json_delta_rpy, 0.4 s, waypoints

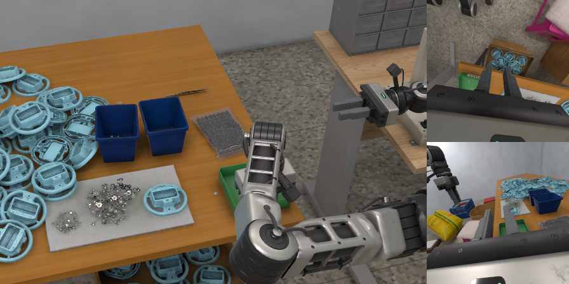R 490 103 257, 0 100 0, 100 0 0, 23. L 261 379 227, 2 -5 -100, -3 100 -5, 23. Camera -650 806 1304, 71 -24 -66, -30 -95 3

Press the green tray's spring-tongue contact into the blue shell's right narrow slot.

{"right": {"position": {"x": 0.0, "y": 0.0, "z": -0.2}}, "left": {"position": {"x": 127.9, "y": -35.6, "z": -56.9}, "rotation": {"roll": -13.1, "pitch": 0.4, "yaw": 3.9}}}
